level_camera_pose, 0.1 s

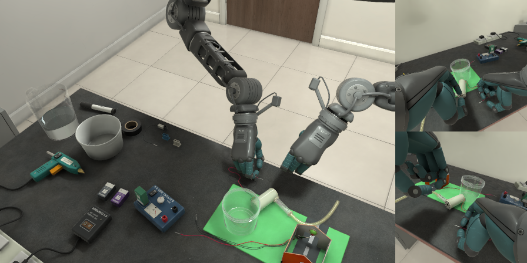R 114 731 570, 33 93 -17, -45 -1 -89, 2, tips 18 35 106, 18 59 108, 6 44 74, -10 40 66. L 174 651 534, -31 93 20, 57 1 82, 2, tips 18 -34 106, 18 -59 108, 6 -43 74, -10 -40 66. Base. Camera 740, -5 70 71, 100 7 0
R528683392533593483455499411002t500500500i500500500m500500500r500500500 L544663384469593520557501582002t500500500i500500500m500500500r500500500 B500500500

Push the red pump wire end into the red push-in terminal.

R529683392533593483455499411002m500500499 Lt499500500r500500499
